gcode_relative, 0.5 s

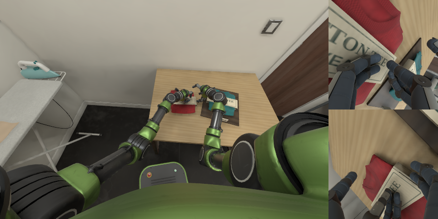R 633 -350 62, 53 18 -83, -78 -27 -56, 99, tips 0 -59 145, 12 58 147, -12 58 147. L 610 -286 48, 28 -58 -77, 33 -69 64, 10, tips 0 15 145, 12 -12 146, -12 -12 146. Base. Camera 100 -11 767, 52 -8 -85, -15 -99 0

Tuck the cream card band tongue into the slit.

T1 G91 G1 X0.4 Y-0.2 Z-0.4 A0.0 B0.0 C0.0 S99.9
T2 G91 G1 X0.3 Y-0.3 Z9.4 A0.0 B0.0 C0.0 S13.4
T2 M100 (index) 0.0 -1.0 0.6
T2 M100 (middle) 0.0 -1.5 0.2
